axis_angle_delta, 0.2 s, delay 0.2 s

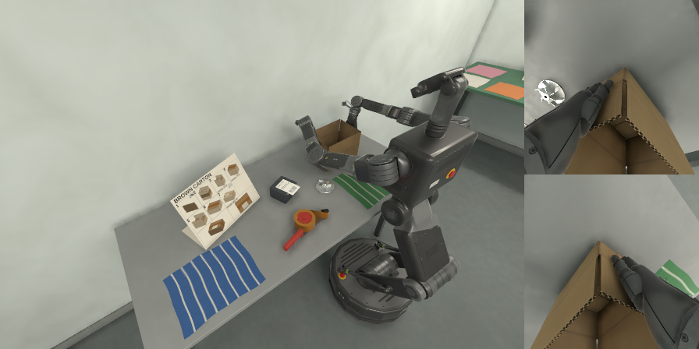R 578 -152 937, -8 89 -45, -16 -46 -88, 30, tips 55 104 74, 27 144 96, 4 154 101, -18 145 97, -40 123 85. L 577 -1 935, -8 -89 -45, 16 -46 88, 31, tips 58 -103 74, 27 -144 97, 4 -154 101, -18 -145 98, -40 -123 85. Base. Camera -389 914 1876, 67 -33 -67, -50 -86 -8

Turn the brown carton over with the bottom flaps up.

right position: 0.0 0.2 -0.2; rotation: 0.98 0.17 -0.12 0.5; gripper: 2.7; thumb: 0.2 -0.1 0.0; index: -0.1 -0.4 0.5; middle: 0.0 -0.3 0.4; ring: 0.0 0.0 0.1; little: 0.0 0.0 0.0
left position: 0.0 -0.2 -0.2; rotation: -0.95 -0.15 0.26 0.4; gripper: 2.9; thumb: -0.3 -0.2 0.0; index: 0.0 0.1 0.0; middle: 0.1 0.1 0.1; ring: 0.0 0.2 0.3; little: 0.0 0.0 0.0
